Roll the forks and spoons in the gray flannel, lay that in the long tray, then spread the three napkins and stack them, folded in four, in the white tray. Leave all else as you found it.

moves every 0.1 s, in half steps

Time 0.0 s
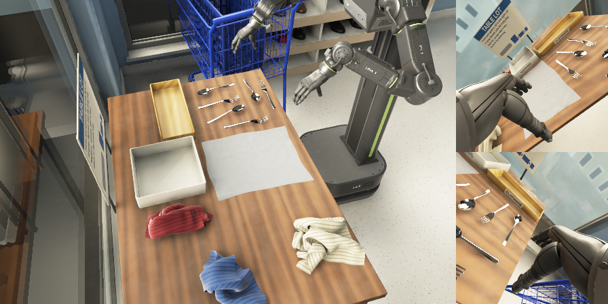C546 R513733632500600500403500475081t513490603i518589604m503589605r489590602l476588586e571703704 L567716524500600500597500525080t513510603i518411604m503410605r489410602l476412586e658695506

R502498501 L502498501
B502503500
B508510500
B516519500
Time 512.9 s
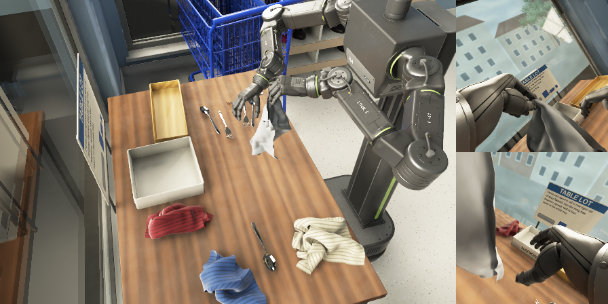C546 R512721505492590457413473459061t513503605i518576605m503576605r489576602l477577591e544684608 L530673474446581523582557493000t511460604i519455606m501458606r489461603l477460592e610665398

R500500559484484505500
R500500571481480506500
R500500578479478506500
R498500577479478506500
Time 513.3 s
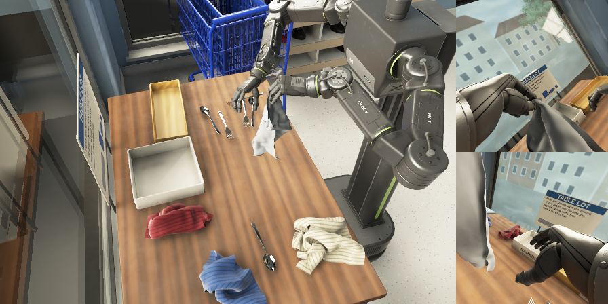C546 R512721516495585447419466453061t513503605i518576605m503576605r489576602l477577591e552682621 L530673474446581523582557493000t511460604i519455606m501458606r489461603l477460592e610665398

R497502575479480506500
R498502563482484505500
R499502548486488504500
R501498528
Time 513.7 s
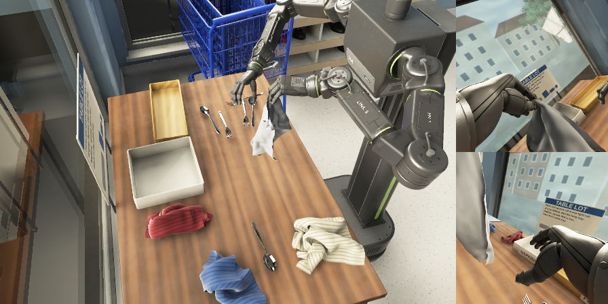C546 R511721526498579439424459449061t513503605i518576605m503576605r489576602l477577591e560678630 L530673474446581523582557493000t511460604i519455606m501458606r489461603l477460592e610665398

hold
R503500503498498499500
R502500501
hold
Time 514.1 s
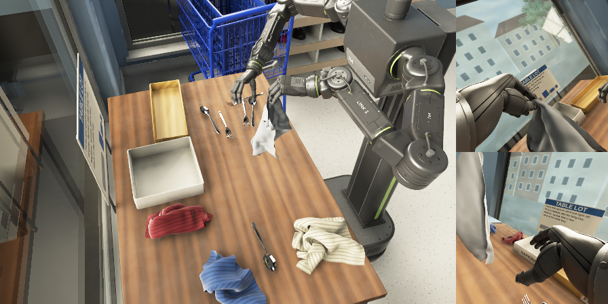C546 R511721527498578438425458449061t513503605i518576605m503576605r489576602l477577591e561677631 L530673474446581523582557493000t511460604i519455606m501458606r489461603l477460592e610665398

hold
hold
hold
hold
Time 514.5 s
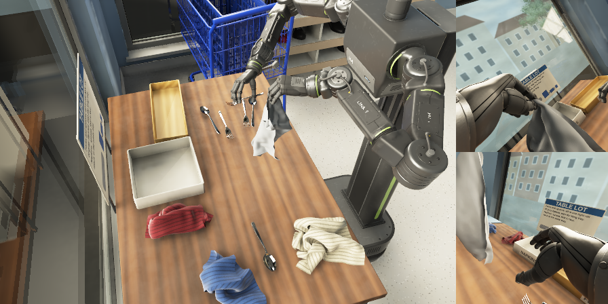C546 R511721527498578438425458449061t513503605i518576605m503576605r489576602l477577591e560677631 L530673474446581523582557493000t511460604i519455606m501458606r489461603l477460592e609665398

hold
hold
hold
hold
hold
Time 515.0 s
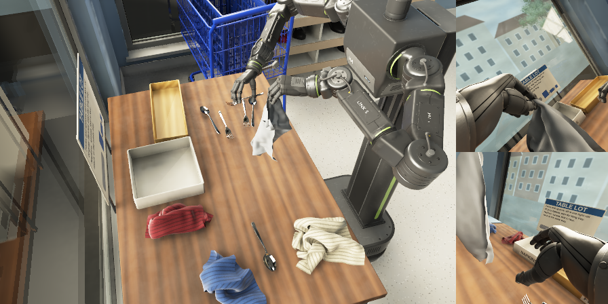C546 R511721527498578438425458449061t513503605i518576605m503576605r489576602l477577591e560677631 L530673474446581523582557493000t511460604i519455606m501458606r489461603l477460592e610665398

hold
R503500499
hold
hold
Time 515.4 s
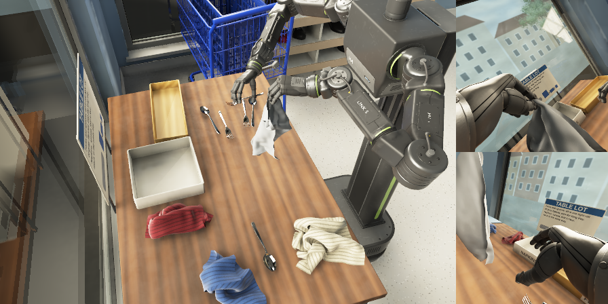C546 R511721527498578438425458449061t513503605i518576605m503576605r489576602l477577591e560677631 L530673474446581522582557493000t511460604i519455606m501458606r489461603l477460592e610665398

hold
hold
hold
hold
R503502499504502501500 L503504499
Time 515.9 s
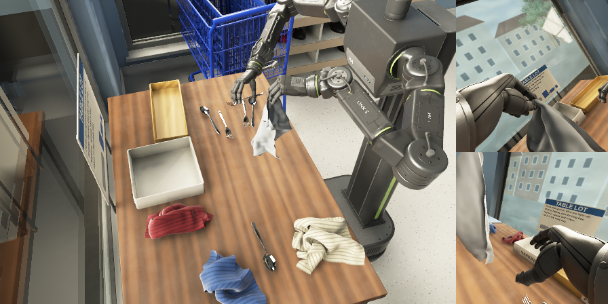C546 R511721527498578438425458449061t513503605i518576605m503576605r489576602l477577591e560677631 L530673474446581523582557493000t511460604i519455606m501458606r489461603l477460592e610665398

R504504495506504500500 L503512497499500497500
R505512491513508498500 L502524494499500496500
R506518487520512496500 L502536492500500494500
R506524483527518494500 L503548491499500491500
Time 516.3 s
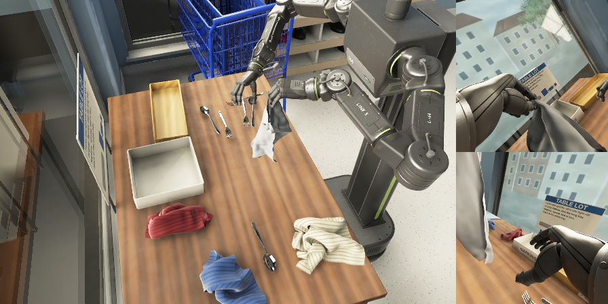C546 R511723526497582443423462449061t513503605i518576605m503576605r489576602l477577591e559678629 L530677474447582522583555493000t511460604i519455606m501458606r489461603l477460592e610666397

R506528481531520495500e467510466 L504558489499500489500
R507530479532522494500 L502562486500500487500
R507530479532520494500 L504564482500500487500
R509530480530520493500 L506562477500500487500e523504495
